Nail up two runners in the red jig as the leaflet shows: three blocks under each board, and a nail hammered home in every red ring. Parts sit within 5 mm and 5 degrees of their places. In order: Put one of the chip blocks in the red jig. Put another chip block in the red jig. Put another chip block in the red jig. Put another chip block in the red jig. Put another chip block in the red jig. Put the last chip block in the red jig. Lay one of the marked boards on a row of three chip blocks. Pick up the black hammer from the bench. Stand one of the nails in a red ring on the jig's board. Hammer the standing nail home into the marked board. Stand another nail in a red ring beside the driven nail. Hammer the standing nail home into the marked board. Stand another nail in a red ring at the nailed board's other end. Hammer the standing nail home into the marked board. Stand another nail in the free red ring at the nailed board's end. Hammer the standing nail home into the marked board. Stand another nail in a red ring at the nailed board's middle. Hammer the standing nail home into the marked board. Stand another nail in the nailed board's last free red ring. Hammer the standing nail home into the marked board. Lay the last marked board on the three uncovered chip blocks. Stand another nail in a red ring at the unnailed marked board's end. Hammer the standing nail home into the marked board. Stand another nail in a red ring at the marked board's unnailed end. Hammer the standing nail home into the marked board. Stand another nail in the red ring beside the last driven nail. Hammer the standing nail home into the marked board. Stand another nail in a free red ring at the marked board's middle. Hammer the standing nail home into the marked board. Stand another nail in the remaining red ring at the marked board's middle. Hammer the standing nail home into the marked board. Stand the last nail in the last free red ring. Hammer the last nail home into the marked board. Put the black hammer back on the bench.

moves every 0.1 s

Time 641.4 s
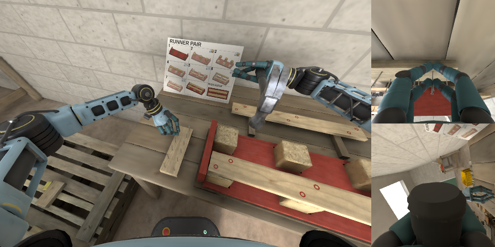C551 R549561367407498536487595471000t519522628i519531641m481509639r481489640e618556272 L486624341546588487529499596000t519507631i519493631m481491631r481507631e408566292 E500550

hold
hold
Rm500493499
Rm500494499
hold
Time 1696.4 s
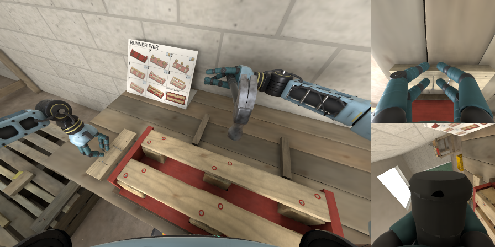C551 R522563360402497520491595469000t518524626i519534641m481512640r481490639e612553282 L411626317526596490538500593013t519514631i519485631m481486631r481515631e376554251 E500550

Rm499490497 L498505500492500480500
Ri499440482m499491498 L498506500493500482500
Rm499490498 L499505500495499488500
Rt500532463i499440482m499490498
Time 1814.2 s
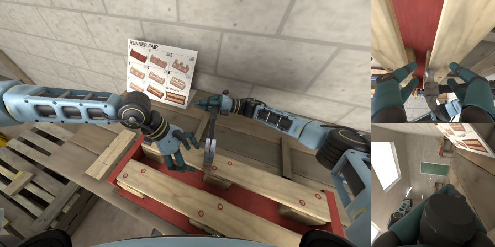C551 R514601362401495514497599515000t519523627i519533641m481508639r481487640e597574288 L503597297556582488521500598060t519538631i519462631m481462631r481538631e398538286 E500550

R516355509452497506500e526423501
R523308514437495510500e517402501
R512390506461497506500t500534462i500455490m500490499e506444502
R496526494505500498500i500457491m500489499e498512500
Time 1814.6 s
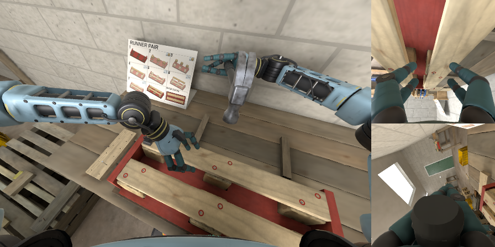C551 R520555367401495513490594466000t519522627i519532641m481518640r481490640e604548289 L503597297556582488521500598060t519538631i519462631m481462631r481538631e399538286 E500550

R482647485545504491500i500454490e487574501
R478693481563505489500i500450488m500498500e468601501
R487608486537504493500i500447487e482558498
R501470498489501501500i500444485e508485499
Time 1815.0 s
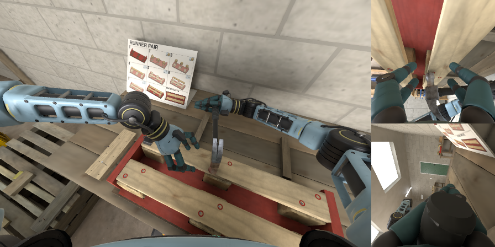C551 R514601362401495514497599514000t519525626i519535641m481511640r481486640e597574288 L503597297556582488521500598060t519538631i519462631m481462631r481538631e398538286 E500550

R516355509453497506500i500441483m500499500e527423499
R523308514437495510500i500441483m500497499e516401503
R513389506460496506500i500455490m500489498e506444502
R496525494505500498500t499533463i500452489m500490498e498512500
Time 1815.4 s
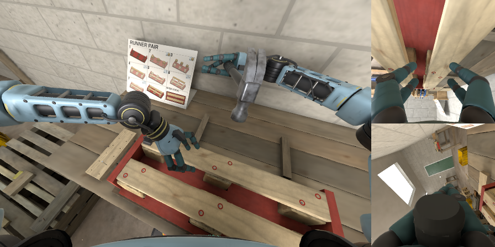C551 R520551367401495513491592462000t519523627i519533641m481514640r481490640e604548289 L503597297556582488521500598060t519538631i519462631m481462631r481538631e399538287 E500550

R482646485545504491500i500449488m500493499e486574503
R477693481564506489500i500446486m500498500e468601501
R487608486537504493500i500444485m500501500e482557498
R502470497489500501500t500532464i500442484m500498500e508484499
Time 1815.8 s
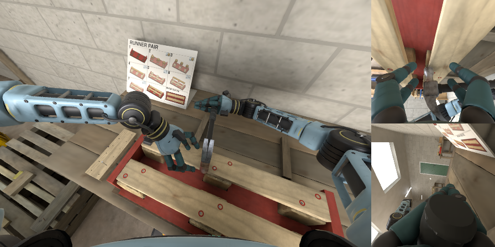C551 R514601362401495515497599515000t518524626i519534641m481511640r481486640e597574288 L503597297556582488521500598060t519538631i519462631m481462631r481538631e398538286 E500550

R517354509452496506500i500442483m500499500e525424502
R523308515437495510500i500441483m500498500e517402502 Le501501501
R513389506461497506500t500533463i500443482m500490499e507444502
R496525494505501498500i500442482m500489498e499511500
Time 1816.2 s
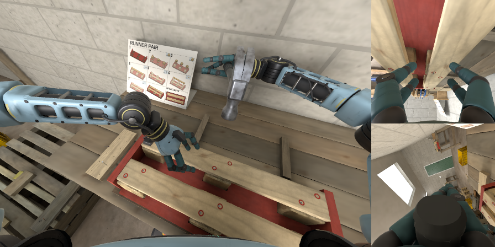C551 R520552367401495513491592462000t518523627i519532641m481518641r481490640e604549289 L503597297556582488521500598060t519538631i519462631m481462631r481538631e399538287 E500550

R482645485545504491500m500490498e487573501
R478692481564505489500m500495499e467602501
R488607486537503494500m500499500e480557500
R502470498489500501500e507484500
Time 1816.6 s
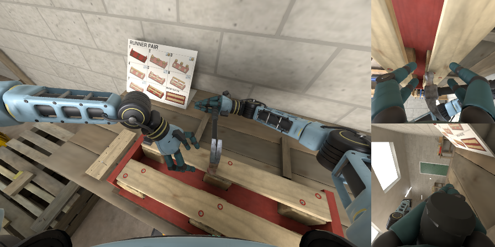C551 R514602362401495515497599514000t518523627i519533641m481511640r481486640e597574288 L503597297556582488521500598060t519538631i519462631m481462631r481538631e398538286 E500550

R516354509453497506500e527423500
R522307514438495510500t500533463e518403501 Le500500500
R512388506461497506500t500534462i500459492e507445502
R496524493505500498500i500460492m500490498e498510501
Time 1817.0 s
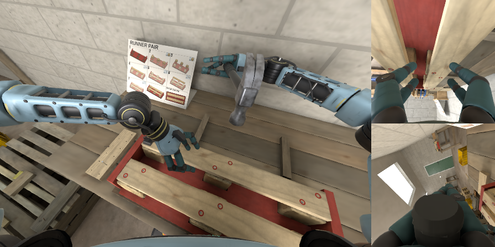C551 R520552366401495513491592462000t519523627i519532641m481515641r481490640e604549289 L503597297556582488521500598060t519538631i519462631m481462631r481538631e399537287 E500550

R482644485545504491500i500457491m500492499e487571501
R478691481564506489500i500452490m500498499e468601501
R487607486537505494500i500449489e482557499
R502470498489500501500i500451490m500497499e508485498
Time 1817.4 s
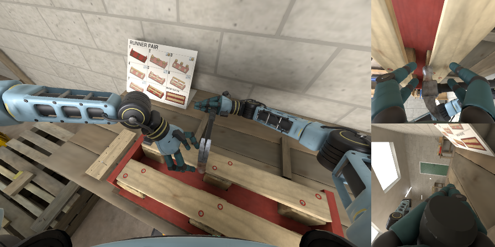C551 R514602361401495515497599515000t519525626i519535641m481511640r481485640e597574288 L503597297556582488521500598060t519538631i519462631m481462631r481538631e399537286 E500550

R517354510452496506500i500448488m500500499e525422502
R524307515437494509500i500446487e516400502
R513387506461496506500i500444485m500490499e507442501
R496524493506500498500i500442484m500489499e498512501
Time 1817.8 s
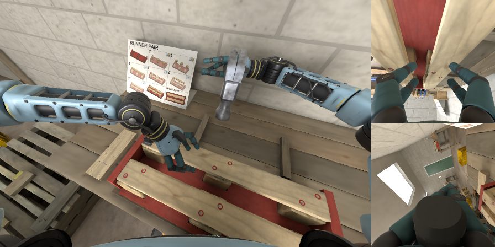C551 R520553366401496513491592462000t519524627i519534641m481519641r481489640e604549289 L503597297556582488521500598060t519538631i519462631m481462631r481538631e399537287 E500550

R482645484546504492500i500442483m500489498e487574501
R478692480564505489500i500441483m500494499e468601501
R488607486537504494500i500441482m500498499e481558499
R502472498490500501500e507485499
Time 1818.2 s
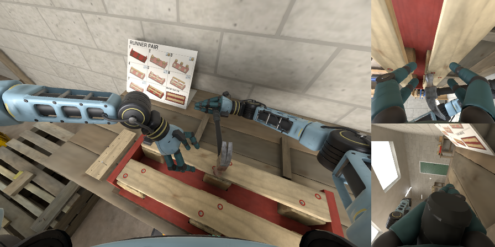C551 R514602361401495514497599514000t519524627i519533641m481511640r481486640e597574288 L503597297556582488521500598060t519538631i519462631m481462631r481538631e398537286 E500550

R510415506470499502500e520453501
R511447507477500499500e511467502
R506495506m500499500e498490505
R502511504495501497500m500498500e497500503
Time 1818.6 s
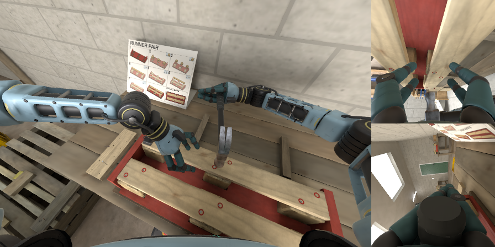C551 R518585364401500514498599490000t519523627i519532641m481516640r481490640e602563290 L503597297556582488521500598060t519538631i519462631m481462631r481538631e399537287 E500550

R500503500498501499500m500496500e498501503
Rm500492499e500499501
Re499497502
R500498498m500489499e498496504
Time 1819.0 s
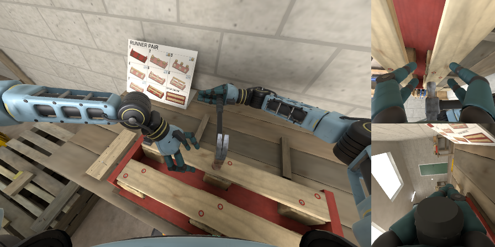C551 R518586364401499515498600492000t519523627i519532641m481520641r481490640e602564289 L503597297556582488521500598060t519538631i519462631m481462631r481538631e399537286 E500550

Rm500489499e498498503
Rm500488498e498498503
Rm500484497
R499497498m500483497
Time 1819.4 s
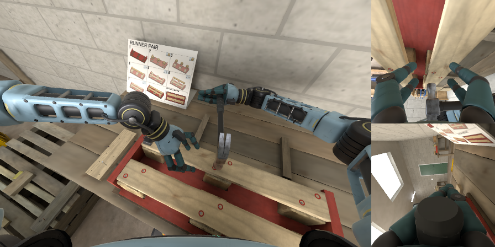C551 R518586364401499515498600492000t519523627i519532641m481516640r481490640e602564289 L503597297556582488521500598060t519538631i519462631m481462631r481538631e399537286 E500550

R498486499495500501500
R497468502494499504500m500486497e498490505
R504418508477498508500m500483496e502464505
R512363514455496510500e500435506 Le501504501
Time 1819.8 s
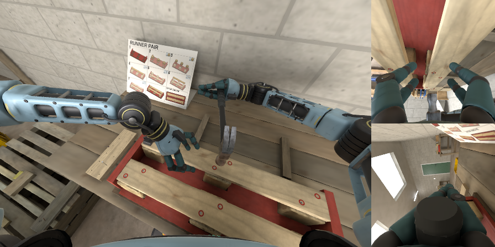C551 R517576365401495514493599488000t519523627i519532641m481513640r481490640e602561289 L503597297556582488521500598060t519538631i519462631m481462631r481538631e399537286 E500550

R508413507468498505500m500483496e502457504
R495532493506501497500e497513502
R482648483544504491500e485573502
R477694481562506489500m500502500e465601501
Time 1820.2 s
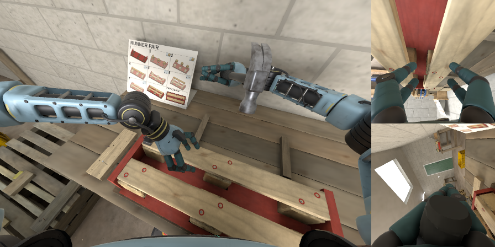C551 R519564367401494513491596474000t519523627i519532641m481501638r481487640e602559291 L503597297556582488521499598060t519538631i519462631m481462631r481538631e399538287 E500550

R486610486536504493500m500508502e479559500
R502471498488500501500m500501500e508484499
R516356510452496505500m500505501e527423501
R523309515437495509500e518402501
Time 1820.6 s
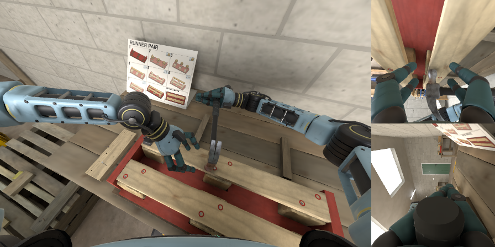C551 R516582365401495514494600494000t519522627i519532641m481517641r481489640e601564289 L503597297556582488521500598060t519538631i519462631m481462631r481538631e399538286 E500550

R513389507461497506500i500459492e508445501
R496526494505501498500i500459492m500492499e498513501
R482647484545504491500i500456491m500493499e486574501
R478694480563506489500i500452490m500498500e465601502
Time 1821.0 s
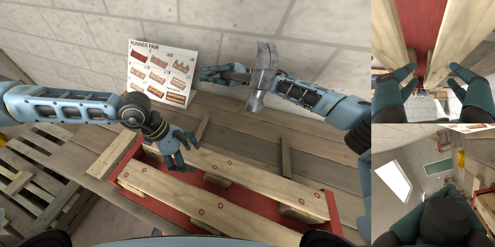C551 R518573367401495513493598482000t519524626i519535641m481510640r481489640e602559291 L503597297556582488521500598060t519538631i519462631m481462631r481538631e399538287 E500550

R487609485537504494500i500450489e480556499
R501471498490500501500i500447487e508486498
R516355510453496506500i500444486e527425501
R523308516437495509500i500442484m500498499e519403502 Le502500501
